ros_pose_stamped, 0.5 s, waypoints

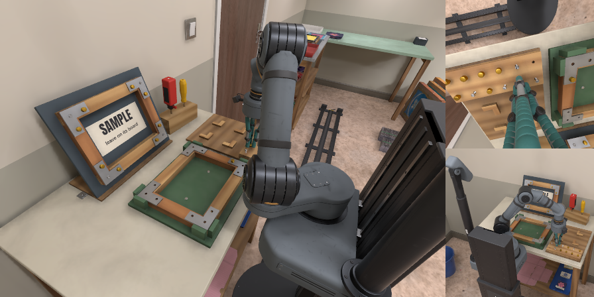R 331 -235 36, 0 0 -100, -51 86 0, 12. Base. Camera 124 487 582, 32 -72 -62, -89 -46 7
pose: {position: {x: 0.3315, y: -0.2351, z: 0.0357}, orientation: {x: -0.267, y: 0.964, z: 0.000, w: 0.001}}
gripper: {position: 0.0124}
base: {forward: 0.0000, left: 0.0000, turn_left: 0.000}

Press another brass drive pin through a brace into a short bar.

pose: {position: {x: 0.3345, y: -0.2324, z: 0.0577}, orientation: {x: -0.267, y: 0.964, z: -0.001, w: 0.001}}
gripper: {position: 0.0004}
